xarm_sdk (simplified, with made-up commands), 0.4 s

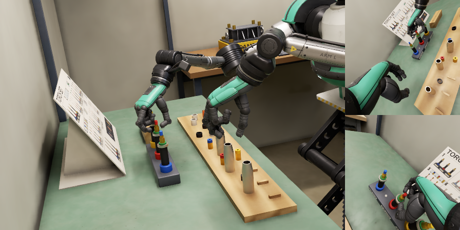R 651 1 97, -5 17 -98, 91 41 2, 18, tips 17 24 106, 17 69 108, 6 44 73, -10 41 62, -22 40 57. L 521 285 174, -1 0 -100, -85 53 1, 29, tips 15 -25 124, 24 -68 125, 6 -68 125, -10 -40 66, -21 -39 59. Base. Camera 774 1106 519, -15 -93 -32, -97 20 -12
right.set_servo_cartesian([650.8, 0.6, 97.3, 178.7, -10.3, 114.3])
right.set_gripper_position(155)
right.move_thumb(16.8, 23.7, 106.2)
right.move_index(17.0, 68.8, 107.8)
right.move_middle(6.4, 43.5, 73.0)
right.move_ring(-10.1, 41.5, 61.9)
right.move_little(-22.1, 40.3, 56.5)
left.set_servo_cartesian([520.6, 285.0, 173.8, 179.7, -0.1, -121.9])
left.set_gripper_position(253)
left.move_thumb(15.2, -24.9, 123.8)
left.move_index(23.7, -68.4, 125.4)
left.move_middle(6.2, -68.5, 125.1)
left.move_ring(-9.8, -40.1, 66.2)
left.move_little(-21.4, -39.0, 59.5)
base.move(0.0, 0.0, 0.0)

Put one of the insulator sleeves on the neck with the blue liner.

right.set_servo_cartesian([639.6, -24.4, 152.3, 178.8, -9.6, 115.1])
right.set_gripper_position(147)
right.move_thumb(16.8, 24.8, 106.3)
right.move_index(17.2, 68.6, 107.7)
right.move_middle(6.4, 43.7, 73.2)
right.move_ring(-10.1, 41.6, 64.5)
right.move_little(-22.0, 40.3, 58.2)
left.set_servo_cartesian([501.5, 257.4, 145.3, 179.7, -0.1, -137.7])
left.move_thumb(15.2, -25.2, 123.8)
left.move_index(23.7, -68.6, 125.4)
left.move_middle(6.2, -68.7, 125.1)
left.move_ring(-9.9, -40.7, 65.8)
left.move_little(-21.2, -39.1, 59.3)
base.move(0.0, 0.1, 0.0)
